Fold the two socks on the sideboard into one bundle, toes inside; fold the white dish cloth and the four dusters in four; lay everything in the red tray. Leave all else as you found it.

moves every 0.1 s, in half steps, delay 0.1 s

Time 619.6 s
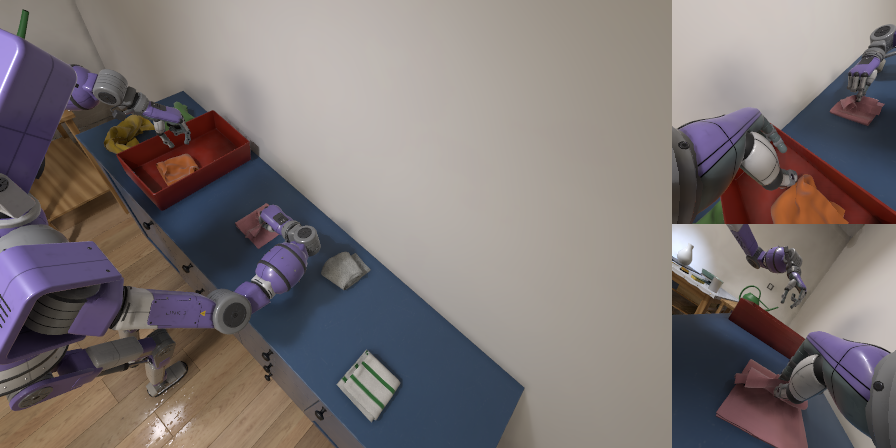C557 R484738398465587535439450562000t515536625i517551625m507545563r490544556e473703313 L413703446515598487409509460018t515476625i515430625m507457574r490460566e310670438

R503520497497500497500
R503512497
hold
hold
hold
R495488506498500499500
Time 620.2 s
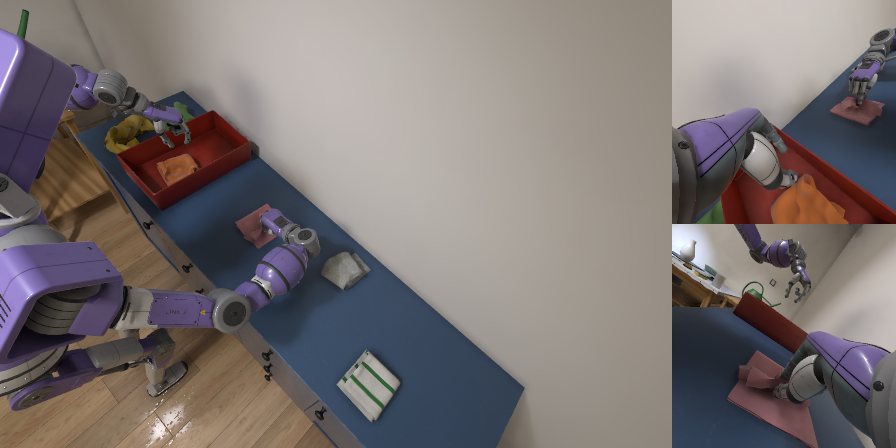C557 R485742398466588533438453563000t515536625i517551625m507545563r490544556e472704314 L413703446515598487409509461018t515476625i515430625m507457574r490460566e310670438

R491474511
R490468512497500497500e510488495
R490470512
R488470511498500499500
R488472511498500499500
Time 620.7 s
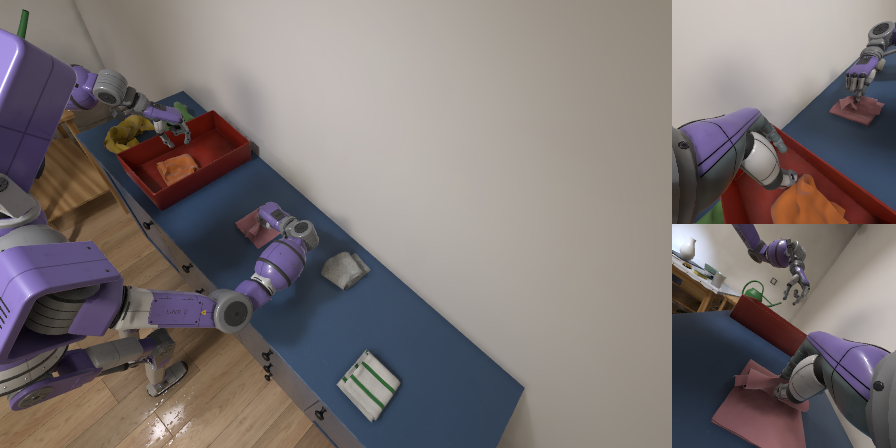C557 R482735400468589531437455564000t515536625i517551625m507545563r490544556e474702313 L413703446515598487409509461018t515476625i515430625m507457574r490460566e310670438

R487476515498500496500
R483480517495500493500
R481482518494498495500
R480482520494500495500
R480482520494500495500
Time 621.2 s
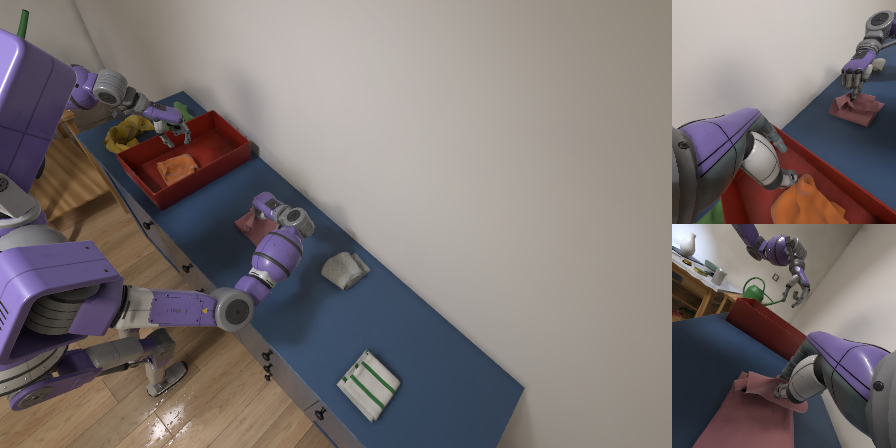C557 R479730404471592528435460565000t515536625i517551625m507545563r490544556e475700314 L413703446515598487409509461018t515476625i515430625m507457574r490460566e310670438

R481482518494500495500
R481482518494500495500
R480484520495500493500
R477490520494500492500
R475498523491500492500
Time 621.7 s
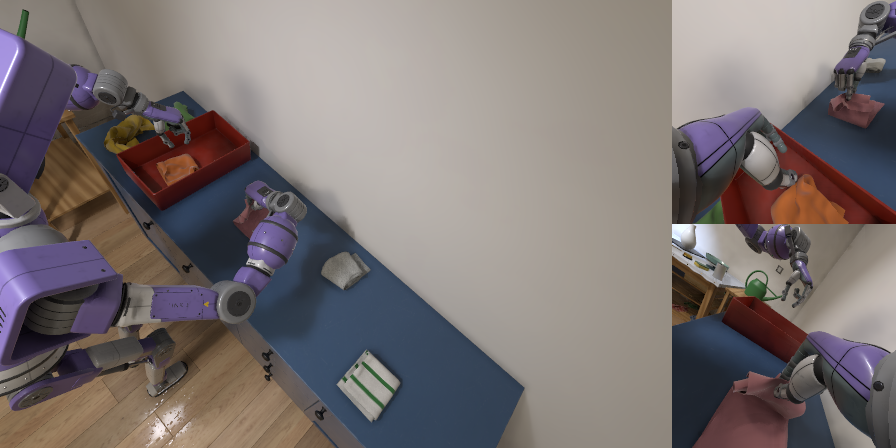C557 R474725409477594523433467567000t515536625i517551625m507545563r490544556e475698318 L413703446515598487409509461018t515476625i515430625m507457574r490460566e310670438

R475500526491500492500
R474500527491500489500
R475502526491500489500
R476502524491500489500e499486526
R476510524491500492500e498488527
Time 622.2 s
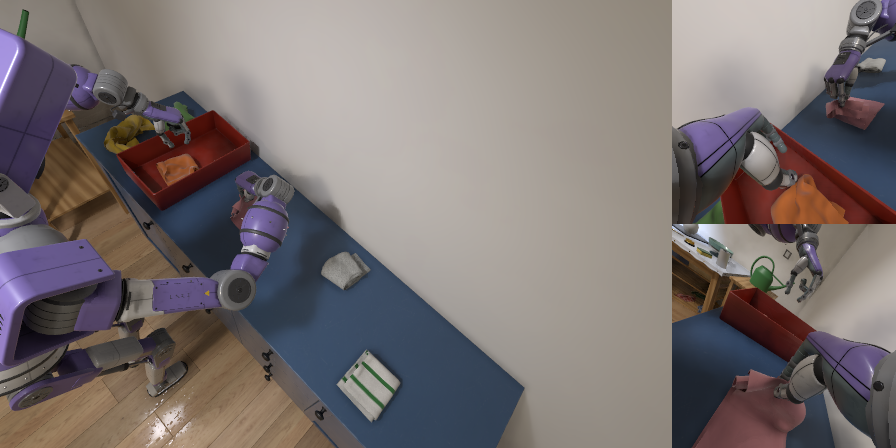C557 R467725416485598515431479569000t515536625i517551625m507545563r490544556e474696325 L413703446515598487409509461018t515476625i515430625m507457574r490460566e310670438

R478516523492500491500
R477520520492500491500
R480520520492500491500
R479520521491500492500
R479520521491500492500
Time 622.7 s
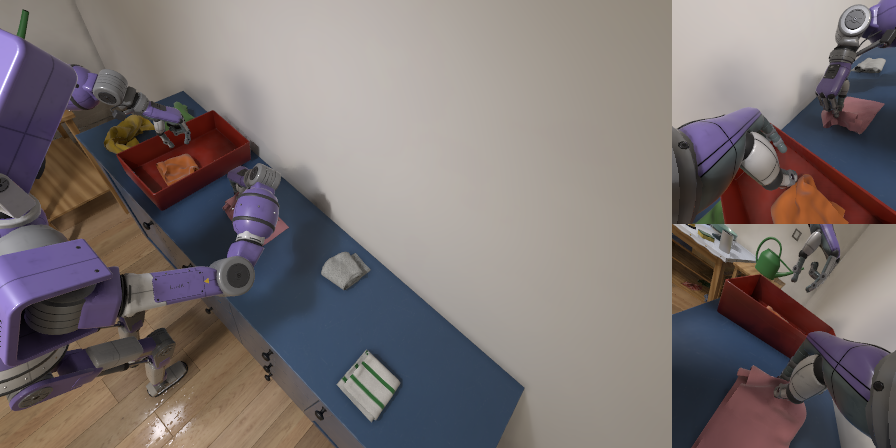C557 R461730421494600506430491570000t515536625i517551625m507545563r490544556e473694332 L413703446515598487409509461018t515476625i515430625m507457574r490460566e310670438

R480518520492500491500
R481518518491500489500
R483518517491500489500
R483518517492500491500
R490512512494500495500
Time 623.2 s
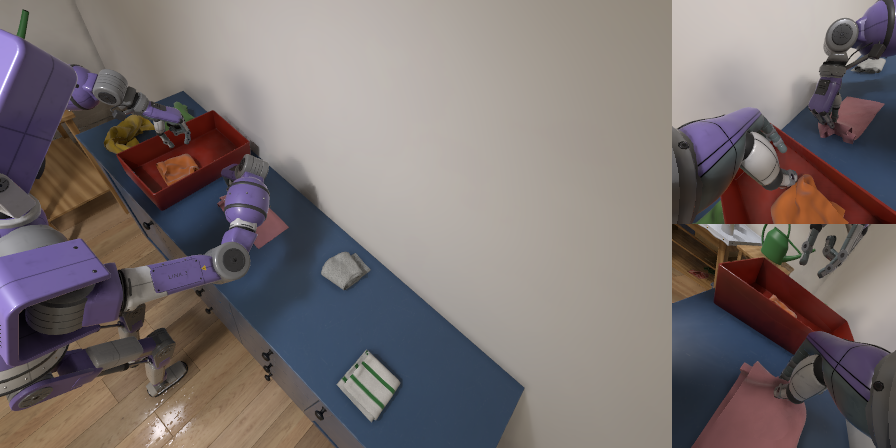C557 R456735426502600498429503571000t515536625i517551625m507545563r490544556e469693340 L413703446515598487409509461018t515476625i515430625m507457574r490460566e310670438

R497504503
hold
hold
hold
R501500498509500508500
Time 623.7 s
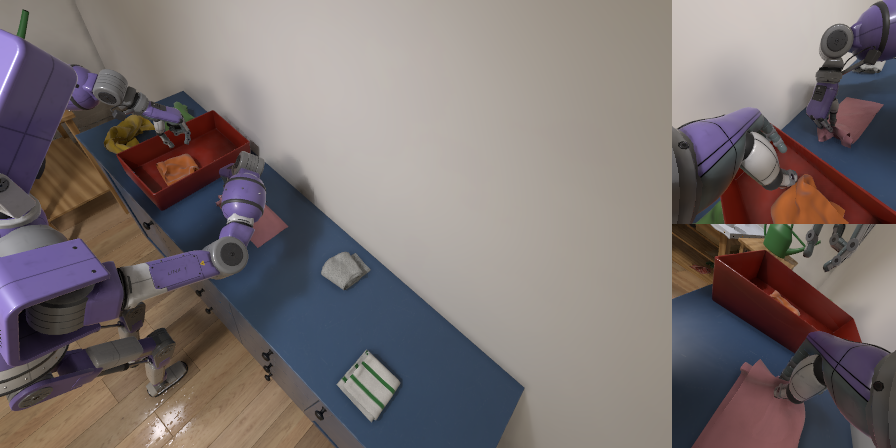C557 R455736427504600495429507571000t515536625i517551625m507545563r490544556e467692342 L413703446515598487409509461018t515476625i515430625m507457574r490460566e310670438

R503502497518500519500
R503502497523500522500
R503502497521500521500
R503502497521500521500
R504504498521500521500
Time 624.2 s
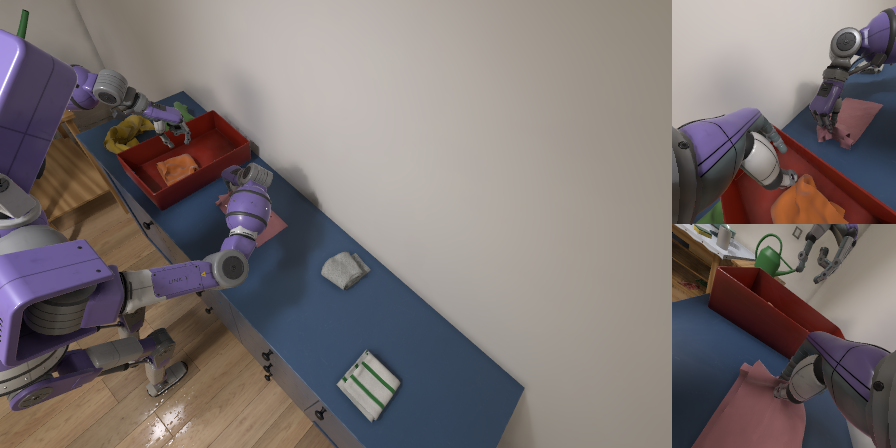C557 R455737427488599512430483570000t515536625i517551625m507545563r490544556e468699335 L413703446515598487409509461018t515476625i515430625m507457574r490460566e310670438

R504508495514500515500
R503510497
R503510497
R503510497
R504512495
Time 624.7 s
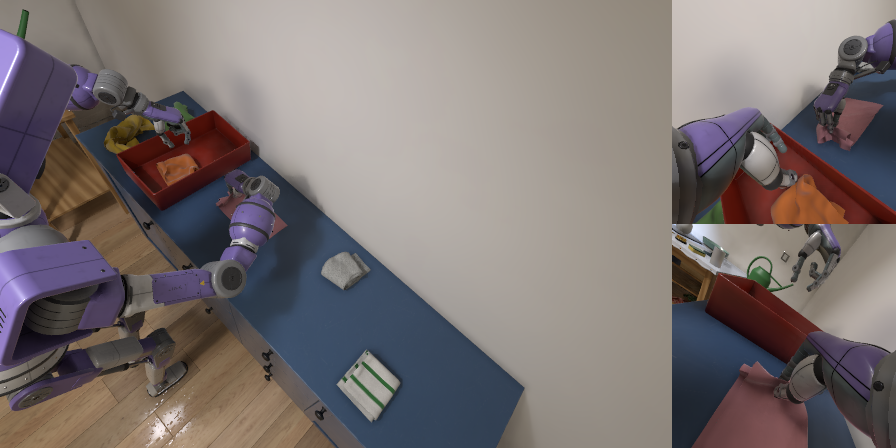C557 R455739427480596520432472568000t515536625i517551625m507545563r490544556e467703332 L413703446515598487409509460018t515476625i515430625m507457574r490460566e310670438

R504512495
R503512497
R503512497498500499500
R501510498495500496500
R501506498494500492500
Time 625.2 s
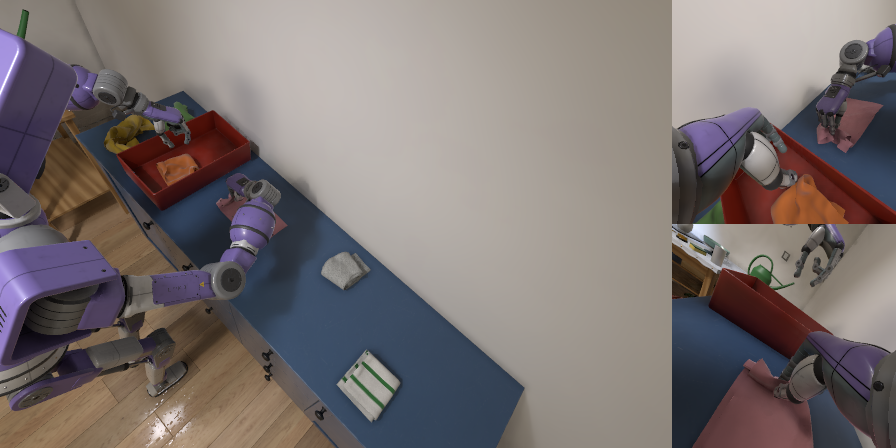C557 R456742426480596519432473568000t515536625i517551625m507545563r490544556e466703332 L413703446515598487409509461018t515476625i515430625m507457574r490460566e310670438

R500504500492500491500
R500506500491500492500
R499506502491500492500
R500506503491500489500
R499508502491500489500
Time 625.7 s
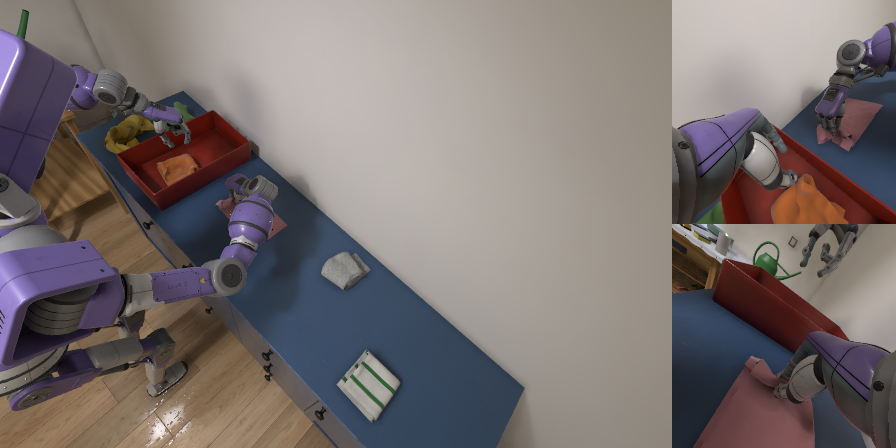C557 R457743426487598512430483570000t515536625i517551625m507545563r490544556e467701334 L413703446515598487409509461018t515476625i515430625m507457574r490460566e310670438

R497508503489500491500
R495508503488500490500
R496506505488500490500
Re502488510
R500506500
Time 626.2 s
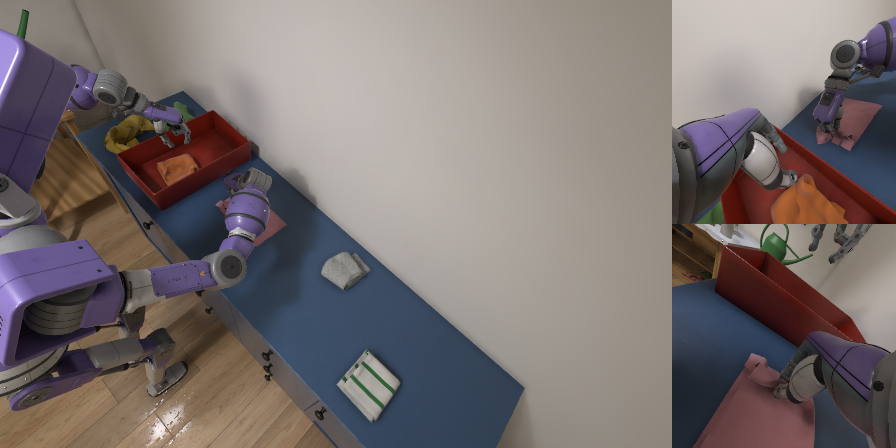C557 R456744426497600502429496571000t514536625i517550625m507545563r490544556e466699338 L413703446515598487409509461018t515476625i515430625m507457574r490460566e310670438

hold
hold
hold
R499504502i505473485
R497504503t503520492i503484492m500499503r500499502
R496506505t501499498i499508500m500498507r500497506
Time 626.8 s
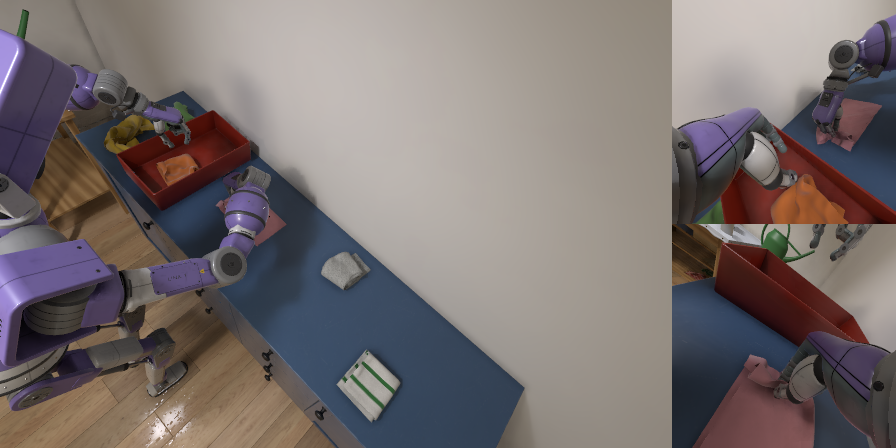C557 R456744426498600501429498571000t514536625i517551625m507545563r490544556e467698338 L413703446515598487409509461018t515476625i515430625m507457574r490460566e310670438

R496504505t500484499i498521500m500499507r500499507
R495504503t501481499i499523500m500500506r500497507
R495502503t501480500i499521500r500499505
R496500505t501486500i500509500m500500502
R496500505t500490500i499502500m500500503
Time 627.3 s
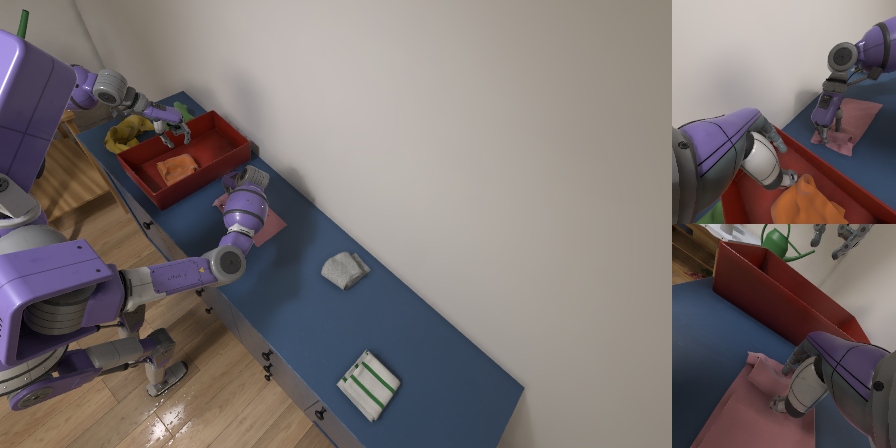C557 R455745428498600501429498571029t516516624i515576625m507544572r490540565e466698340 L413703446515598487409509461018t515476625i515430625m507457574r490460566e310670438

R496500505i500499500
R496502505t500498500
R496502505t500507500i501497500
R496500505t500517499i501489499m500500498r500500498
R496500505t501526496i502481496m500500497r500500497
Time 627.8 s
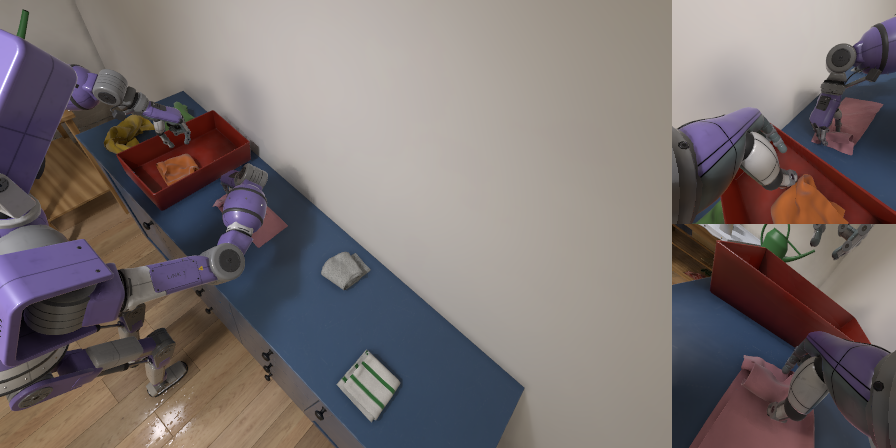C557 R453745429498600501429498571025t515517624i516572625m507544574r490540565e465698341 L413703446515598487409509461018t515476625i515430625m507457574r490460566e310670438

R496502505t502525495i502480495m500500497
R496502505t501513498i501490498m500500497r500500497
R496500505t500502501i500500501m500500497r500500497
R495500506t499497502i499504502m500500497
R496500505t499496502m500500497r500501497
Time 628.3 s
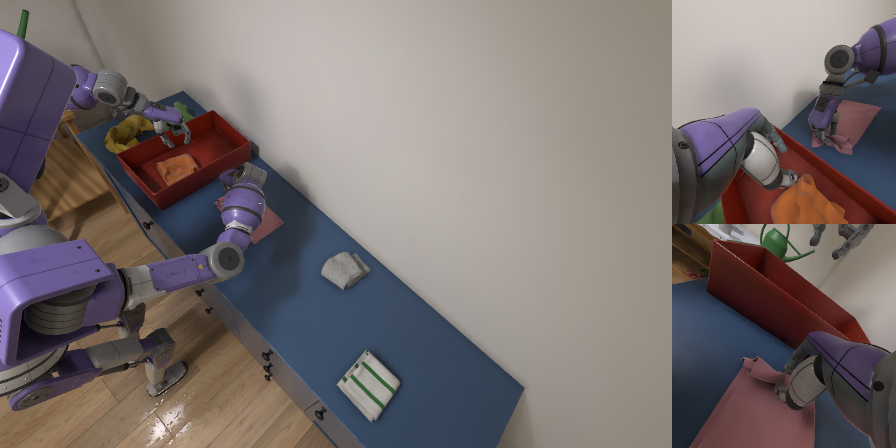C557 R452745430498600501429498571000t516537621i517557623m507544569r490540561e464698342 L413703446515598487409509461018t515476625i515430625m507457574r490460566e310670438

R497500503i499503501m500500497
Rt499497501i499502501r500501499
Rt500497501i499502501m500500501r500500501
Ri499502501m500500503r500500502
Rt500498501m500500504r500500503
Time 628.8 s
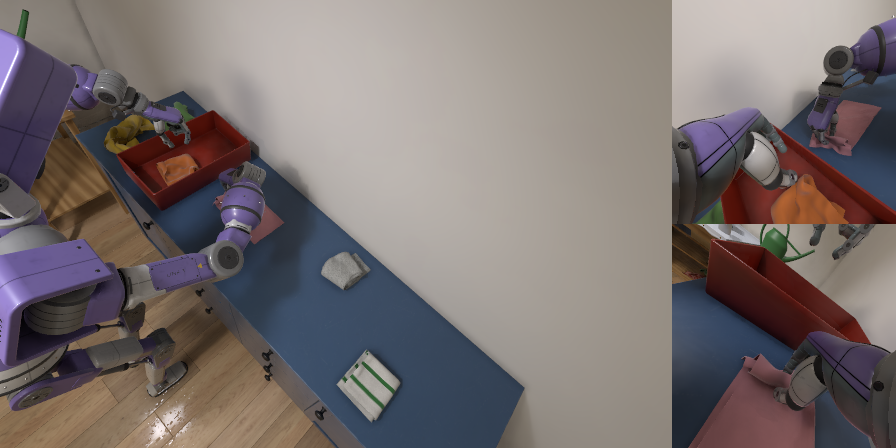C557 R452745430498600501429497571004t515533623i516561624m507544567r490541560e464698342 L413703446515598487409509461018t515476625i515430625m507457574r490460566e310670438

R500498500r500500503
R500492500m499500503r500499503
R500484500
R499480502t500496500i500504500m500500502r500499504
R499480502t500491500i500509500m500500502r500500503
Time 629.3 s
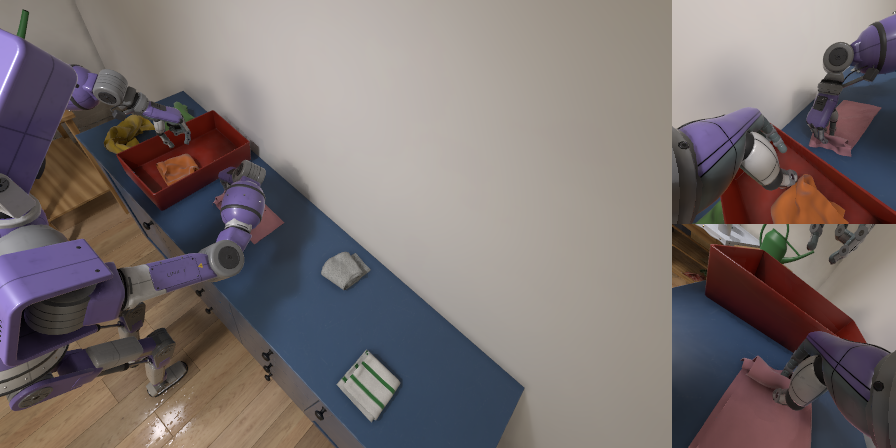C557 R452743430498600501429498571006t515531624i515562625m506543571r490540563e464697342 L413703446515598487409509461018t515476625i515430625m507457574r490460566e310670438

R499478502t500488500i500512500m500500502
R500478500t500490500m500500502
R505474494500504500500
R512472486500508503500m500500501
R516470482499508504500
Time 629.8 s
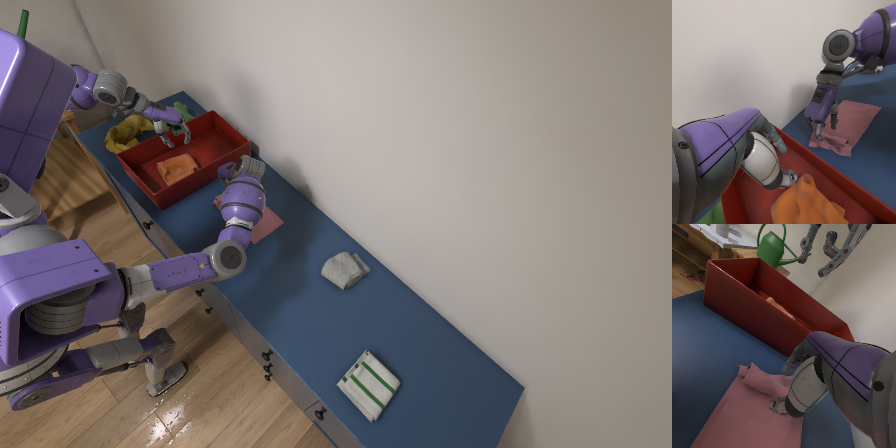C557 R453736429497600502431497573025t515518624i515575625m506544574r490540566e467695341 L413703446515598487409509461018t515476625i515430625m507457574r490460566e310670438

R516470482499508504500
R517470483502510504500
R517472480500510506500
R526476470498512506500
R537480461498516506500
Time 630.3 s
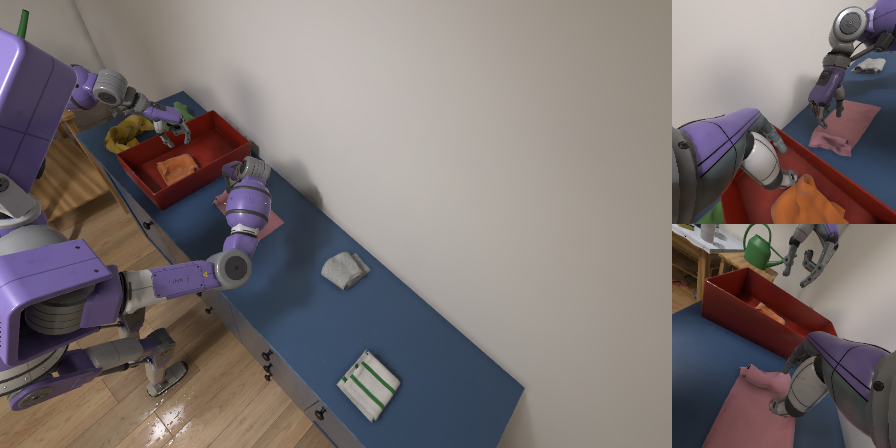C557 R457728424493600502438494578026t515518624i515575625m506543574r490540566e471694335 L413703446515598487409509461018t515476625i515430625m507457574r490460566e310670438

R542482454499518507500e526494446
R541484453499518507500
R541484453498518506500
R541484456498518506500
R541484456498518506500
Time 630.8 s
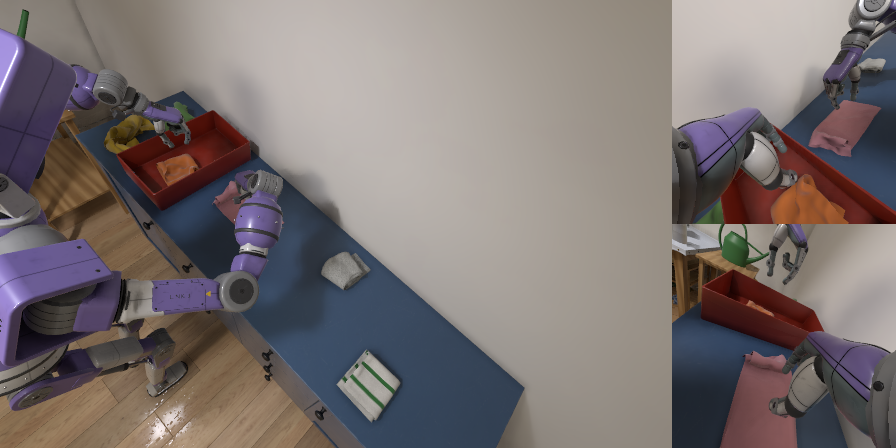C557 R468723412488599502452492588026t515518624i515575625m506543574r490540566e477693322 L413703446515598487409509461018t515476625i515430625m507457574r490460566e310670438

R541484453498518506500
R541484453499516507500
R543482453499518507500
R542484454498518506500
R539484455498516506500
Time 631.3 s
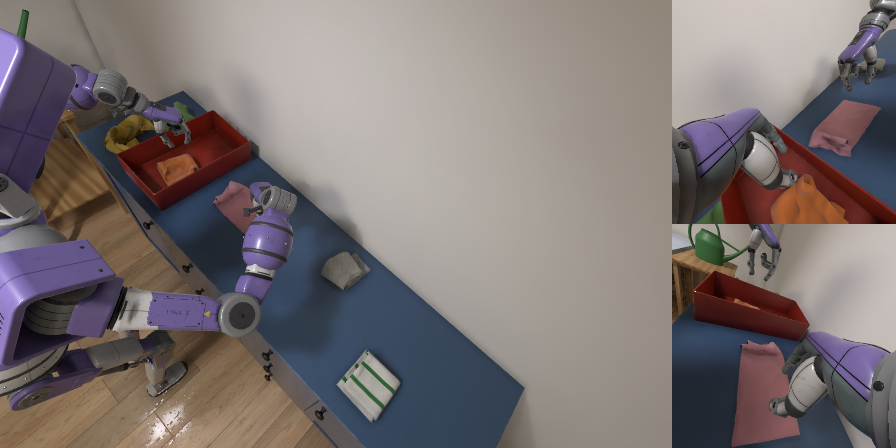C557 R480718398482598504470491595026t515518624i515575625m506543574r490540566e481691306 L413703446515598487409509461018t515476625i515430625m507457574r490460566e310670438

R539488455499516507500
R541492453498514509500
R541494453498512509500
R539494455499512507500
R539494455499514507500e503484460
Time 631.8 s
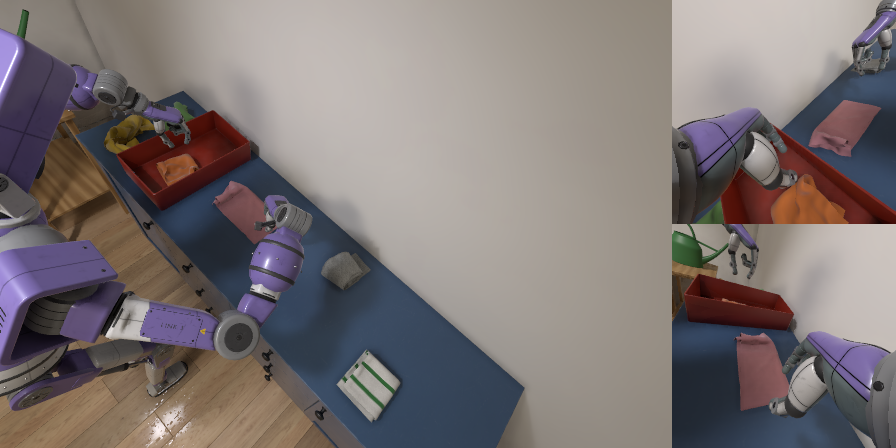C557 R491716386476597505483491598026t515518624i515575625m506543574r490540566e481689294 L413703446515598487409509461018t515476625i515430625m507457574r490460566e310670438

R541494456498514506500
R539494455498512506500
R539494455499512507500
R539494455499514507500
R537494458499512507500
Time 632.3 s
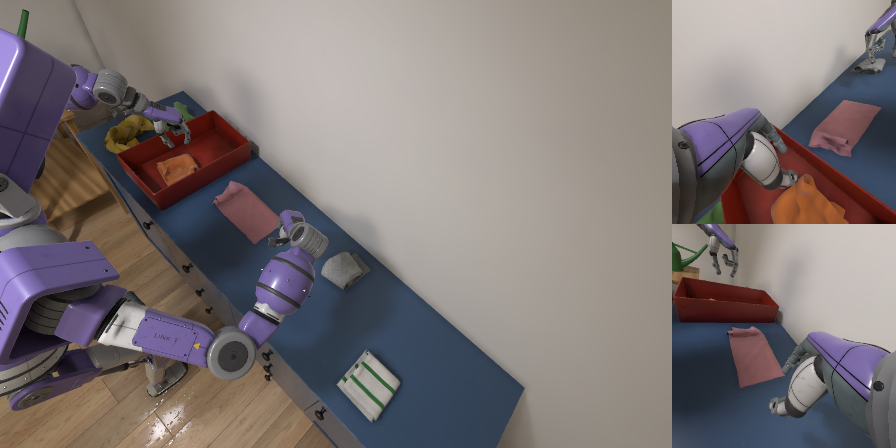C557 R501714375471596507495491599026t515518624i515575625m506543574r490540566e481686286 L413703446515598487409509461018t515476625i515430625m507457574r490460566e310670438

R524496473499508504500
hold
R500500500
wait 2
Lt500503501i500495502m499500505
Lt500514502i501487502m499495523
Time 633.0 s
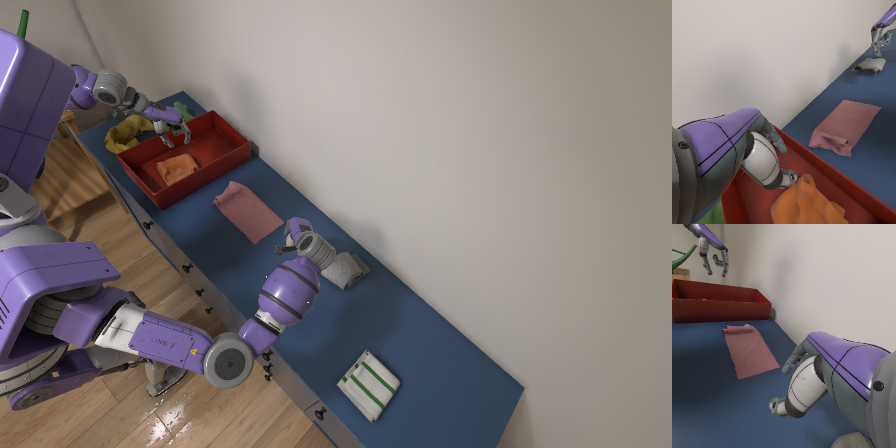C557 R504713370469595508500492600026t515518624i515575625m506543574r490540566e481684283 L413703446515598487409509460018t515476625i515430625m507457574r490460566e310670438

Lt500527501i503474501m498472544
Lt500530498i506471498m498449544
Lt500523496i506479497m500450527
Li506489497m503466507
Li503496499m502481500
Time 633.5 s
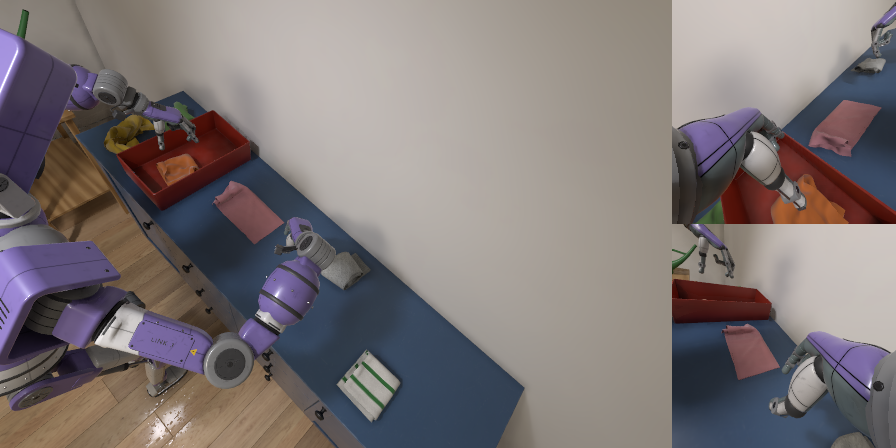C557 R504713370469595508500492600026t515518624i515575625m506543574r490540566e481684283 L413703446515598487409509461087t515508624i521398625m504412625r490460566e310670438

hold
hold
L518506492502512501500t500492502i500504501m500505500
L535510480503522503500t500486502i500510501m500511500
L545512476505526504500t500484501i500513501m500512500
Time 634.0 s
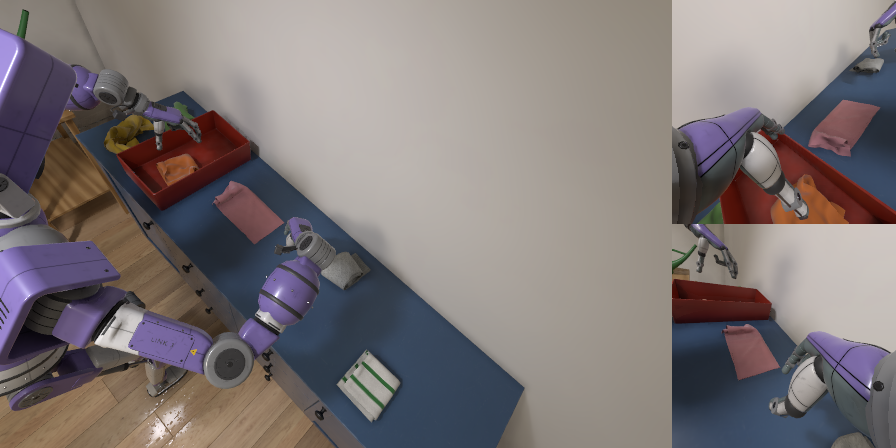C557 R504713370469595508500492600026t515518624i515575625m506543574r490540566e481684283 L416704445514598487406509466096t515509624i523397625m506397625r490460566e314672440

L544510477506528502500t500489500i500512500m500512500
L542510479504528501500t500491500i500511500m500512500
L542510479504526501500t500495500i500510500m500511500e550506509
L544510477504526501500t500494500i500504500m500505500e552504508
L544510477504528501500t500500499i500499500m501500500e553506506
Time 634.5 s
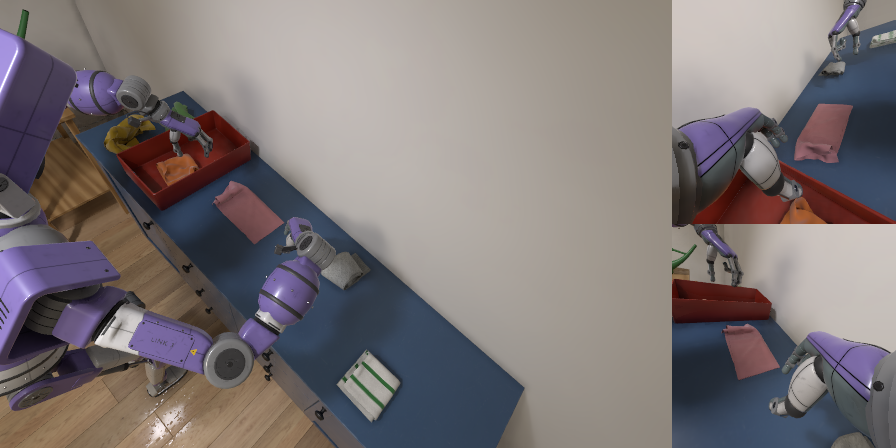C557 R504713370469595508500492600026t515518624i515575625m506543574r490540566e481684283 L426707439509599488401508489063t515492625i523415626m506415625r490460566e325674442

L542512476505528504500t500494500i500502500m500502500r500500499
L541512477506526502500t500499500i500502500m500502500
L540514479506524500500t500495500m500503500
L535520480503522500500t500501500m500501500
L535524480503522500500r500500501
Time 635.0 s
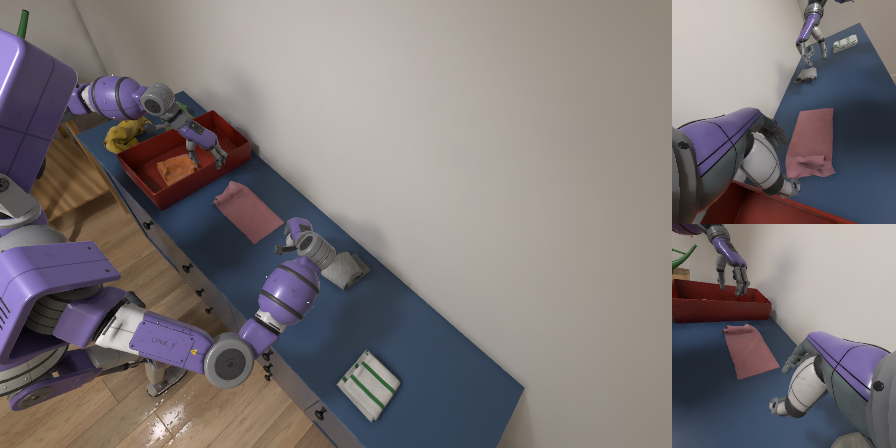C557 R504713370469595508500492600026t515518624i515575625m506543574r490540566e481684283 L438710433504600491401506514055t515488624i523417626m506418625r490460566e339676443

L535524480504522498500m500499500
L535524480504524498500
L534522482504522498500
L535522480504522498500
L535522480504522498500
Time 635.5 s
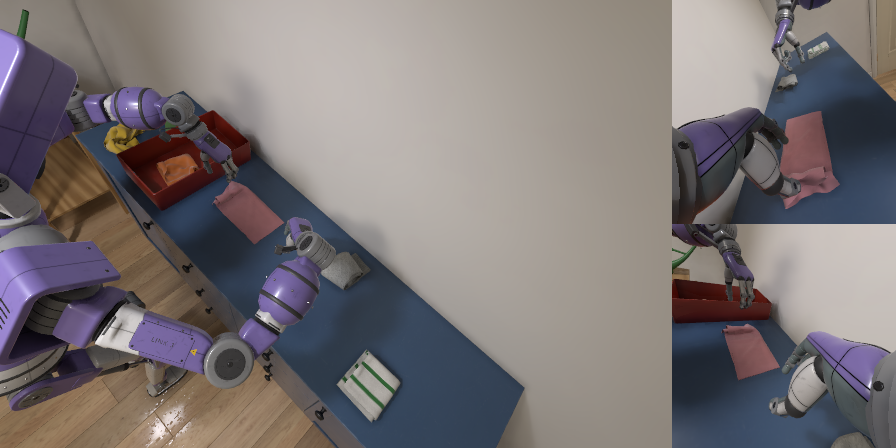C557 R504713370469595508500492600026t515518624i515575625m506543574r490540566e481684283 L448717427503600494407505537056t515489624i523417626m506418625r490460566e354681440

L534522482506522500500
L535524480506522500500
L535522480504522498500
L533522481503522500500
L525526487503518500500
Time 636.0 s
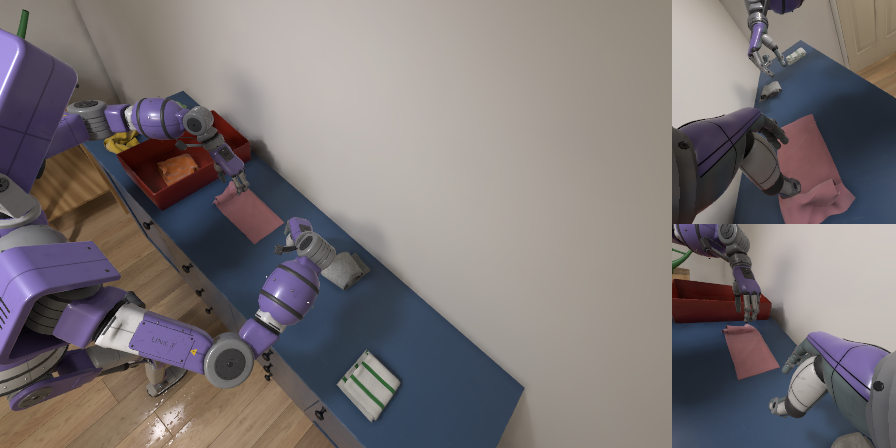C557 R504713370469595508500492600026t515518624i515575625m506543574r490540566e481684283 L458723422503600497418504556056t515489624i523417626m506418625r490460566e367683436

L518528492501512498500
L514528493500508500500e518504489
L511526494500508500500
L512526495500508500500
L512530492502510501500
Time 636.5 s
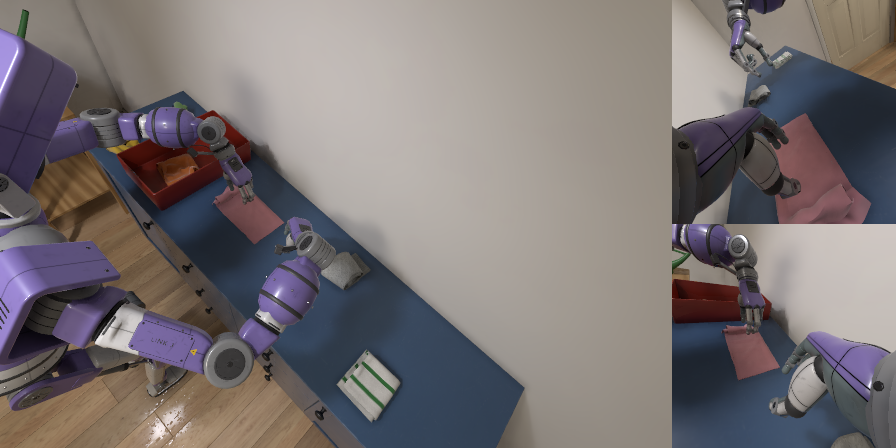C557 R504713370469595508500492600026t515518624i515575625m506543574r490540566e481684283 L462730420503600497424504565056t515489624i523417626m506418625r490460566e372684433

L514528493503510500500
L511528494501508498500
L505518497500504500500
hold
hold
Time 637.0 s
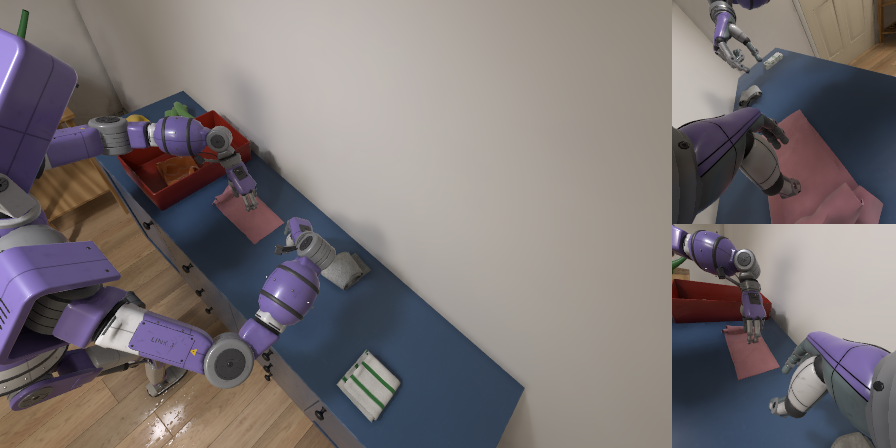C557 R504713370469595508500492600026t515518624i515575625m506543574r490540566e481684283 L465737418502600498429503570056t515489624i523417626m506418625r490460566e376687429

L502506501
L502512501502500501500
L500516500
L500516500
L501514498
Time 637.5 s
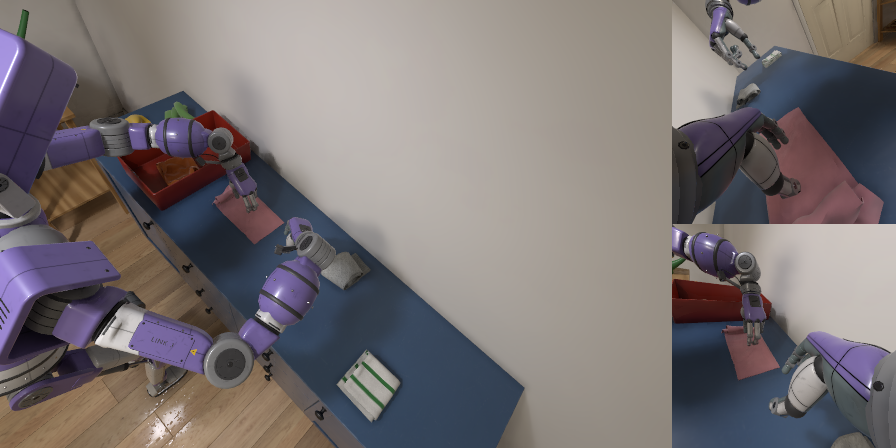C557 R505713370469595508500492600026t515518624i515575625m506543574r490540566e481684283 L465739419502600498429502570056t515489624i523417626m506418625r490460566e377688428

L503514500502500501500
L502518501
L500518500
L500514500
L500508500
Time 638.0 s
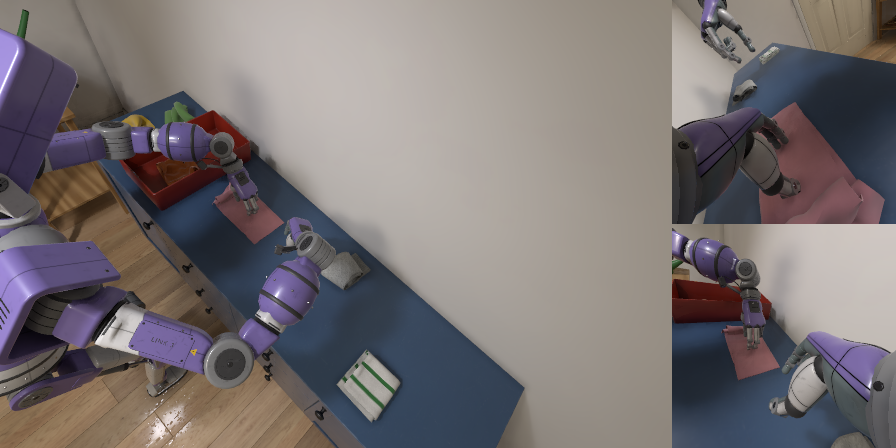C557 R504713370469595508500492600026t515518624i515575625m506543574r490540566e481684283 L465744418501600499429501570056t515489624i523417626m506418625r490460566e378690427

L500506500
L500506500
hold
hold
Lt500497500i500502500m500503500
Lt500495500i500505500m500505500
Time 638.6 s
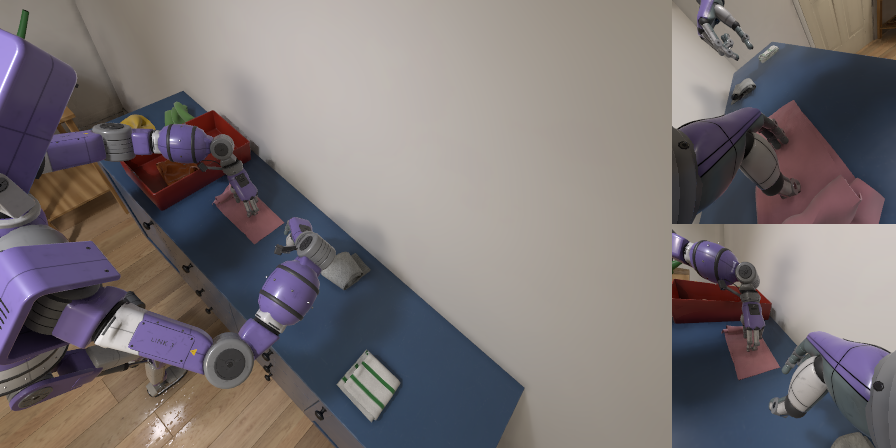C557 R504713370469595508500492600026t515518624i515575625m506543574r490540566e481684283 L465745419501600499429501570056t515489624i523417626m506418625r490460566e378690426

Lm500505500
Lt500495500i500505500m500505500
Lt500496500i500505500m500505500
Lt500496500i500506500m500505500
Lt500496500i500506500m500505500
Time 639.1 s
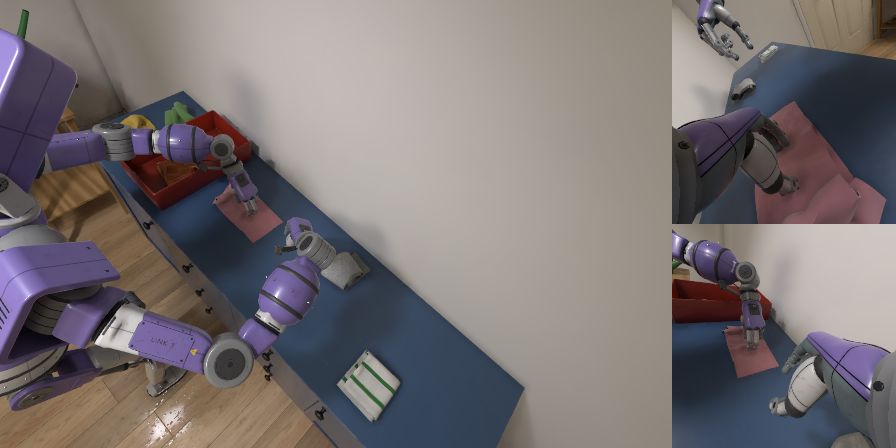C557 R504713370469595508500492600026t515518624i515575625m506543574r490540566e481684283 L465745419501600499429501570046t515484624i523424626m506424625r490460566e378690426

Lt501495500i500506500m500505500
Li500506500m500505500
Lt500495500i500506500m500505500
Lt500495500i500506500m500505500
Lt500495500i500506500m500505500
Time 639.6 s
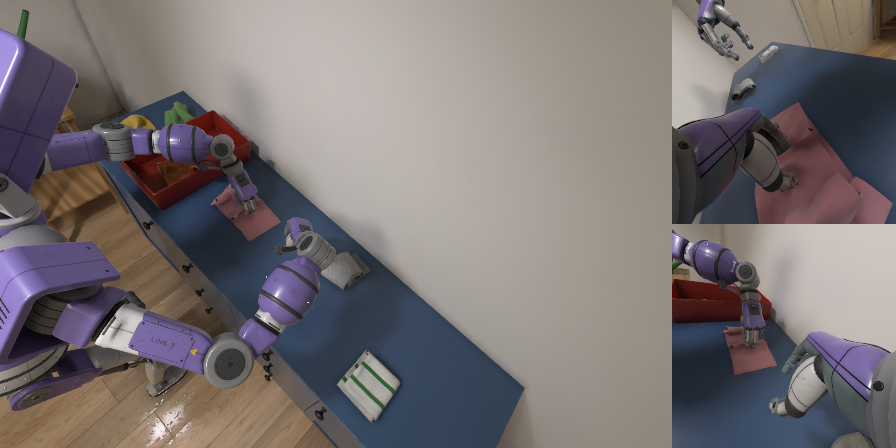C557 R504713370469595508500492600026t515518624i515575625m506543574r490540566e481684283 L465745419501600499429501570031t515479625i524433626m506433625r490460566e378690426

Lt500494500i500507500m500505500
Lt500494500i500507500m500505500
Lt500494500i500507500m500505500
Lt500494500i500507500m500505500
Lt500494500i500508499m500505500
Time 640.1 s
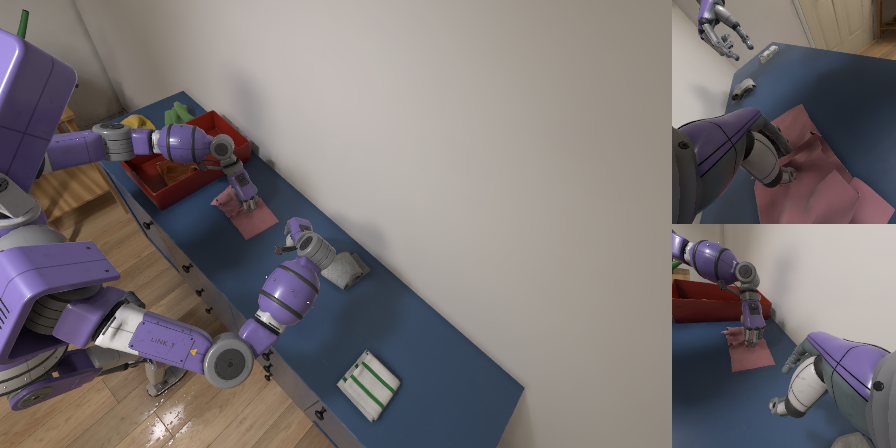C557 R504713370469595508500492600026t515518624i515575625m506543574r490540566e481684283 L465745418501600499429501570015t515471625i524442626m506440626r490460566e378690426

Lt500493500i500508499m500506500
Lt500493499i500508498m500506499
Lt500492499m500506499
Lm500506499
Lt501496499m500505500
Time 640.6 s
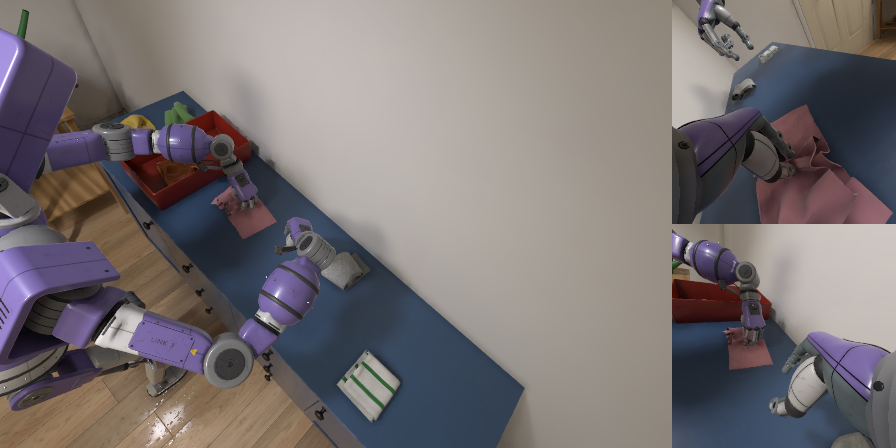C557 R504713370469595508500492600026t515518624i515575625m506543574r490540566e481684283 L465745418501600499429501570004t514467625i525450626m506447626r490460566e378690426

Lm500506500
Lt501490497i498502499m500502498r500500499
Lt501485496i498504498m499503497r500500497
Lt501483495i498505498m499504497
Li498506498r500500497
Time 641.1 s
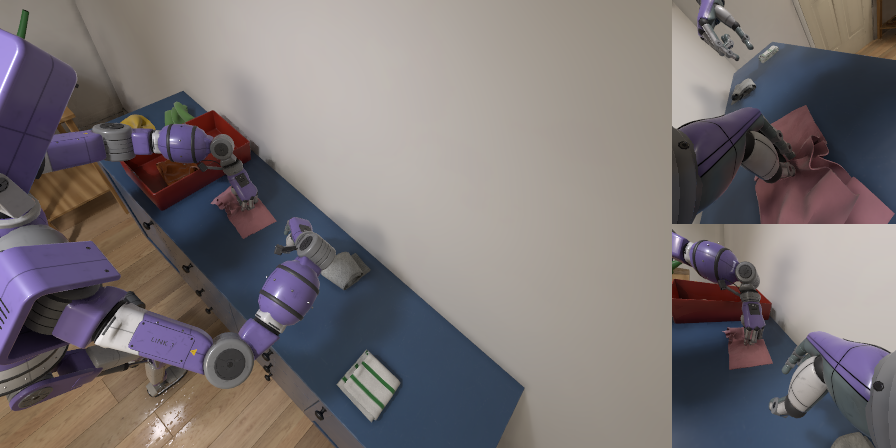C557 R504713370469595508500492600026t515518624i515575625m506543574r490540566e481684283 L465745419501600499429501570003t515467625i524450625m507449625r490460565e378690426

L500504500r500500497
hold
Lr500500497
Lr500499497
L500502500t502482494i498507497m499506496
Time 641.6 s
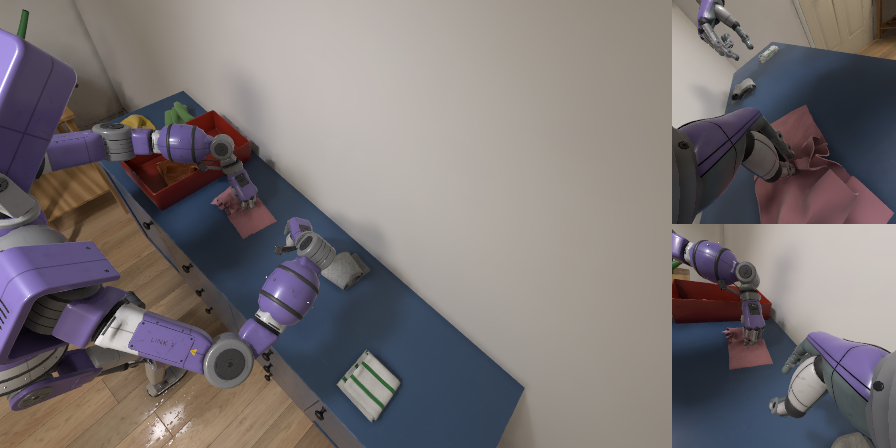C557 R504713370469595508500491600026t515518624i515575625m506543574r490540566e481684283 L465745419501600499429501570002t514467625i524450626m506449625r490460561e378690426

L500496500t503473490i496511495m499510494r500499498
L500490500t504467486i495514493m499513492r500499498
L500482500i495514494m499513493
L500476500r500499498
L500474500t504467486i493512495r500499499
